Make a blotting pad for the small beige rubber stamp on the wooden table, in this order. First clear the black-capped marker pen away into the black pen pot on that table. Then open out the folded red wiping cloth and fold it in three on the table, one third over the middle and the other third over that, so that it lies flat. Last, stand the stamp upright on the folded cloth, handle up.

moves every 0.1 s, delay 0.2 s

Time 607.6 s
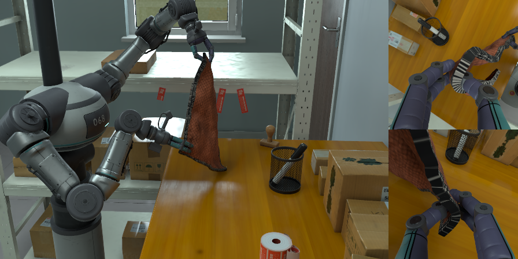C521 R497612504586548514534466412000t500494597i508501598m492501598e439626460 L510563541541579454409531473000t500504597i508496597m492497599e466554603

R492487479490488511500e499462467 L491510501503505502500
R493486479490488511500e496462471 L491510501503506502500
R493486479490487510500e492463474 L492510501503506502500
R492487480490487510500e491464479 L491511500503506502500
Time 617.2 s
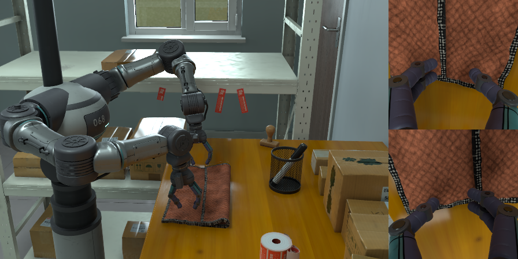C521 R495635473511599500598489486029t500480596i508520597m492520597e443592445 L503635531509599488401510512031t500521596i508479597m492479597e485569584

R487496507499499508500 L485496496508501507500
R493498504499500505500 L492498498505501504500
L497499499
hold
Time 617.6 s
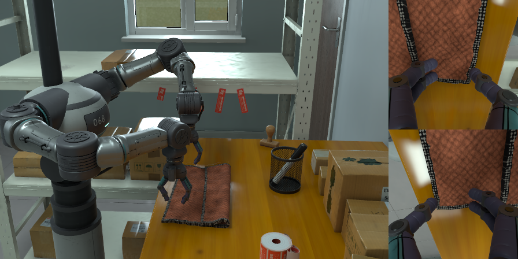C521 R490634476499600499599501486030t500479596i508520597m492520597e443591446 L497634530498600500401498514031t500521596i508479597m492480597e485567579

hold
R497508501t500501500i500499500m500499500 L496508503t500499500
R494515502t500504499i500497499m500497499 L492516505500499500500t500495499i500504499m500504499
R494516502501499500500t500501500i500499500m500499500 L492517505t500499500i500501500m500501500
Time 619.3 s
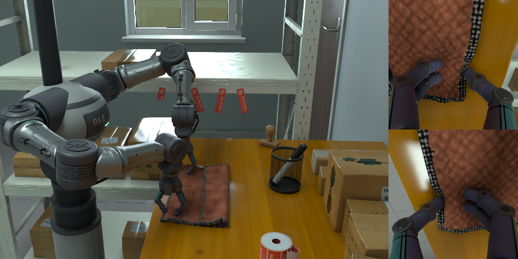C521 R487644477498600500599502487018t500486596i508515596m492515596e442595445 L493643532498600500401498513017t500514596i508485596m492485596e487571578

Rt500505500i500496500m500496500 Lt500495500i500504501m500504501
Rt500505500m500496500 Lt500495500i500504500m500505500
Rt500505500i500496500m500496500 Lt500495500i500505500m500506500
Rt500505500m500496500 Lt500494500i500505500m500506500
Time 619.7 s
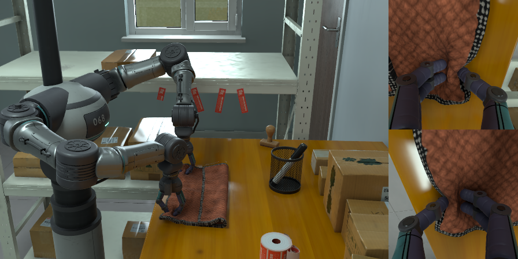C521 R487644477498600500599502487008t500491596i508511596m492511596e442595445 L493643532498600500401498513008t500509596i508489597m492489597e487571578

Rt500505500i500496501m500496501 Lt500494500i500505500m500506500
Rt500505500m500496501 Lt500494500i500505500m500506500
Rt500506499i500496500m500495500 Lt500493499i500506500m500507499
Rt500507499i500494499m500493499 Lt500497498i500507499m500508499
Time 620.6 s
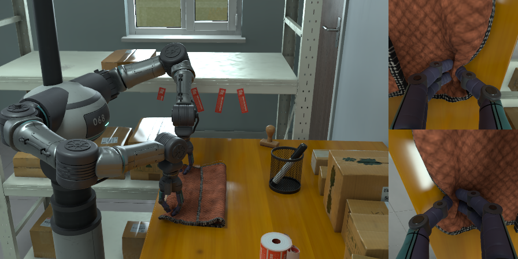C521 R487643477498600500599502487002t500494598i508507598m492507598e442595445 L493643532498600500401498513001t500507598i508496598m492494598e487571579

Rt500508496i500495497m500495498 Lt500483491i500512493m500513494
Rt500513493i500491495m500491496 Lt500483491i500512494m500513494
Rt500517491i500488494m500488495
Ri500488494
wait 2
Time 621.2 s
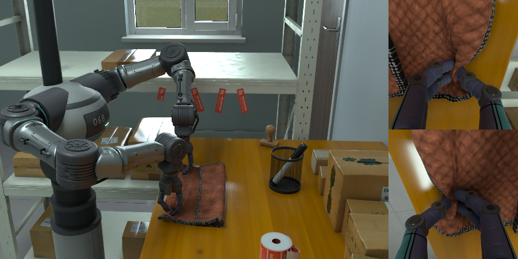C521 R487643477498600500599502487000t500494597i508505597m492506597e442595445 L493643532498600500401498513000t500507597i508496598m492495598e487571579

R502492500 L503493500
R505484499 L507485499
R512481498 L513481498
R518483498 L518482498
R523485497499500499500 L522485498
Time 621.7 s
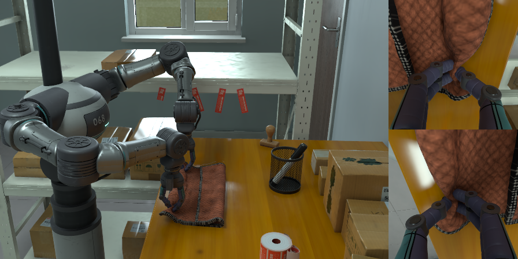C521 R490638476498600500599502487000t500494597i508505597m492506597e444593446 L496638531498600500401498513000t500506597i508496598m492496597e486569579

R525488497 L524488497
R526494497500500497500 L525495497
R527501497499500495500 L525501497
R527507497499500494500 L524507496
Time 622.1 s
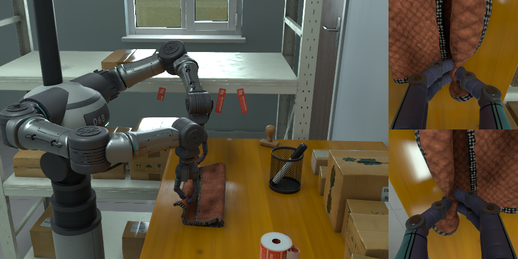C521 R500633475500600500599500487000t500494597i508505597m492506597e449590454 L506634530498600500401498513000t500506597i508496598m492496597e487569577

R525511497499500493500 L523511497
R521511497498500493500 L520511497e505517490
R516508498499500495500t500515492 L515508498
R508505499500500497500t500508495i500495497m500495497 L508505499t500491495i500505497m500505497
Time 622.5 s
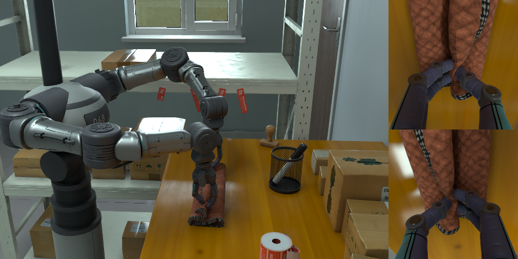C521 R512638473510599498599489487000t500494597i508505597m492506597e453592461 L517638529498600500401498513000t500506597i508496598m492496597e489575572

Rt500494498i500507499m500507499 Lt500505498i500493499m500493499
Rt500485499i500515499m500514499 Lt500514499i500484499m500484499
R500499500t500483500i500516500m500516500 Lt500516499i500483499m500483499
Li500487500m500487500
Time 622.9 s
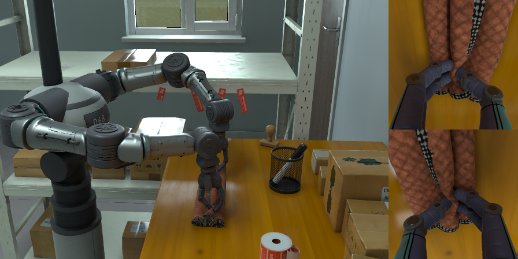C521 R513639473512599498598488487009t500490596i508510596m492510596e454593463 L518639529498600500401498513008t500510596i508491597m492491597e489577571

Rt500494500i500506500m500506500 Lt500506500m500494500
Ri500502500m500502500 Li500498500
hold
hold
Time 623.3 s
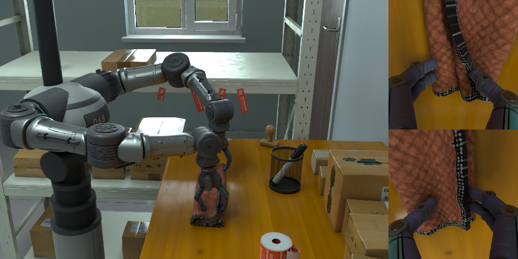C521 R513639473512599498598488487033t500478596i508521597m492522597e454593463 L519639529498600500401498513032t500522596i508479597m492479597e489577571

R501499500499500499500 L501499500
R507493499499500495500 L509498499
R513486497498500491500 L518498498
R512480490498500491500 L523497497
R506477482499500493500 L524495498t500502500i500498500m500498500
R498473471 L521489500t500505500i500494500m500494500
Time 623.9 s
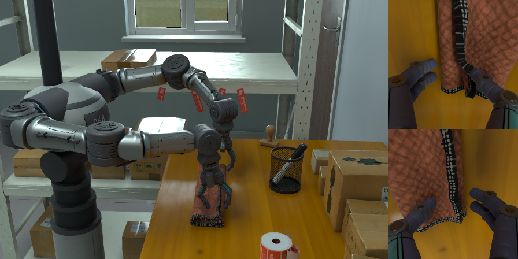C521 R518633471522597495597478488033t500478596i508521597m492522597e454590463 L525638528498600500401498513032t500522596i508479597m492479597e489580567

R492471465500500498500 L518482503t500508500i500491500m500491500
R491475470 L514480505t500507500
R493483478 L509482505
R497491489 L504489504
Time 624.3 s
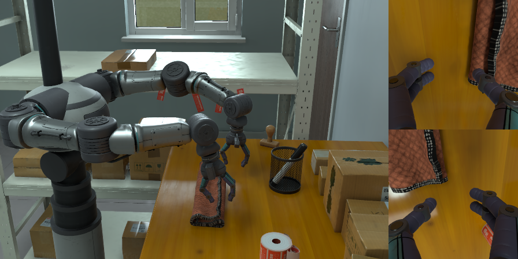C521 R516623460526596495596474488033t500478596i508521597m492522597e449585455 L533632528498600500401498513043t500528596i508473597m492473597e489582560

R499497496
hold
L500499500
hold
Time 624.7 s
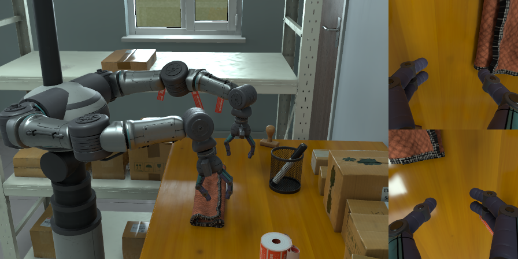C521 R515620455526596495596474488033t500478596i508521597m492522597e449584454 L534629530498600500401498513049t500531596i508470597m492470597e489581560

hold
R491496494500501501500 L488503504
R481493486500503502500 L476507509
R472489480501504502500 L475514510
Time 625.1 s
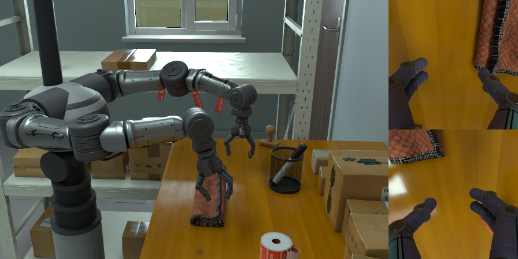C521 R513619453525597495596475487033t500478596i508521597m492522597e448584452 L531630531498600501401498513049t500531596i508470597m492470597e489579563

R467487475501504502500 L483520507e501502520
R465487472501505503500e470499472 L495521504
R464486473501505503500 L505518502
R465487474501505503500 L510514500
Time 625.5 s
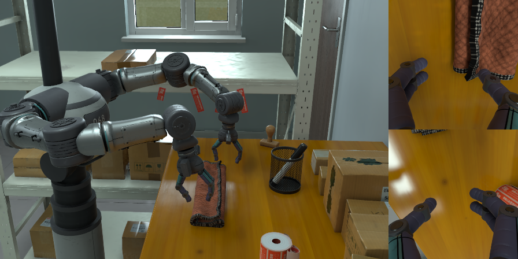C521 R500614444522597495596478481033t500478596i508521597m492522597e437582440 L526636533498600500401498513049t500531596i508470597m492470597e489578572

R467488475501505503500 L511509499
R475490481 L508504500
R483493487501502501500 L503501500
R492497494 L501500500
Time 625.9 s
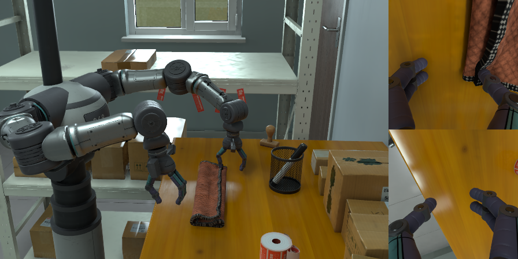C521 R487609434518598495595481474033t500478596i508521597m492522597e425581433 L530641533498600500401498513049t500531596i508470597m492470597e490583568

L502498500
L504488501
L505477502
R499499500 L504475502
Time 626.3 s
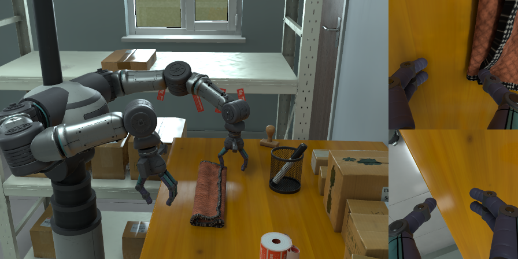C521 R485609432517598495595482473033t500478596i508521597m492522597e424581432 L531638534498600500401498513049t500531596i508470597m492470597e490582568

L504479502
L502488501
hold
hold
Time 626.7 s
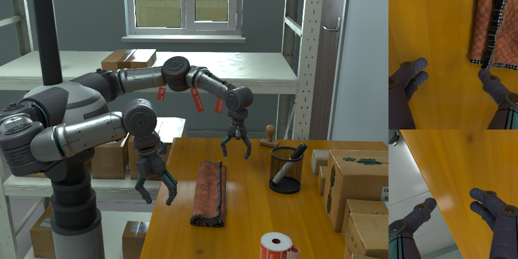C521 R485609432517598495595482473033t500478596i508521597m492522597e424581432 L532631534498600500401498513049t500531596i508470597m492470597e489579567

hold
L506495509502504496500
L512489518504509493500
L515486522504512491500
L516487524505514491500
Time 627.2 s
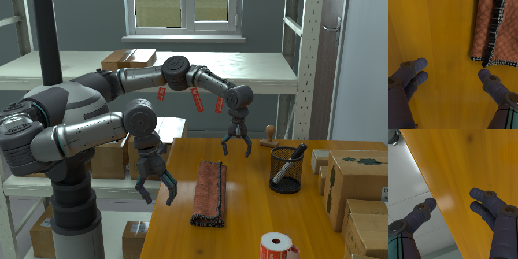C521 R485609432517598495595482473033t500478596i508521597m492522597e424581432 L534629537502600502401502517049t500531596i508470597m492470597e489577569

L517488526505514490500e498495517
R500500500 L517489527505514490500e497496519
L516491527505514490500e497496519
L515493527505514490500
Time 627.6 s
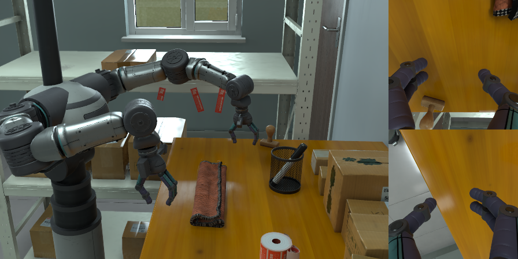C521 R485609432517598495595482473033t500478596i508521597m492522597e424581432 L541624547517598507408513537049t500531596i508470597m492470597e488574576

L515496529506514490500
L515497530506514490500
L515498530505513490500
L514499530505513490500
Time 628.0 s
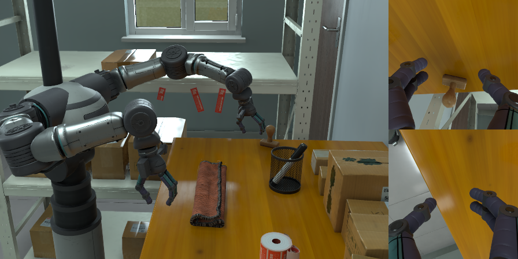C521 R485609432517598495595482473033t500478596i508521597m492522597e424581432 L548621560533594510421522557049t500531596i508470597m492470597e486573584

L514500530505514490500
L514500529505514491500
L513499526504511492500
L510499520503509494500
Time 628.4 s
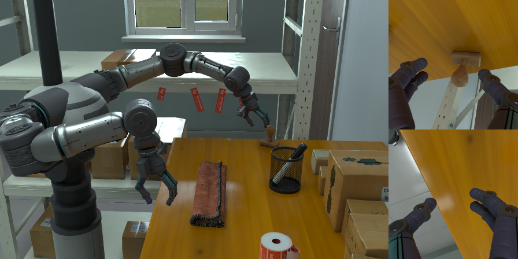C521 R485609432517598495595482473033t500478596i508521597m492522597e424581432 L555621573548587508438528573049t500531596i508470597m492470597e484574593

L505500511502505496500e498506508
hold
hold
hold
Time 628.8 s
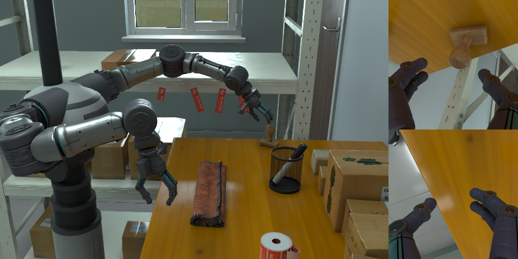C521 R485609432517598495595482473033t500478596i508521597m492522597e424581432 L559621580556583506448529581049t500531596i508470597m492470597e483576596

L500499500
L501500501t500498500i500502500m500502500
L504506502
L508513504t500492499i500506500m500506500
L511517506t500498500i500503500m500503500
